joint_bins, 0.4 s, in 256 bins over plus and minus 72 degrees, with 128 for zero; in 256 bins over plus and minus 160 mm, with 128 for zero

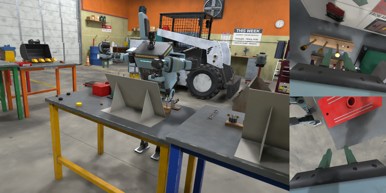R joints 104 73 -47 126 103 -115 -28, 377 -358 1006, 0 -1 -100, 99 -14 0, 40. L joints 125 49 -93 82 93 -92 33, 584 343 914, -1 1 -100, -1 -100 -1, 34. Torso joints 363. Base. Camera 1785 1018 1269, -81 -52 -27, -55 83 6

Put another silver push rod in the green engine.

128 128 128 128 128 128 128 93 128 128 128 128 128 128 128 1 128 128 128 128
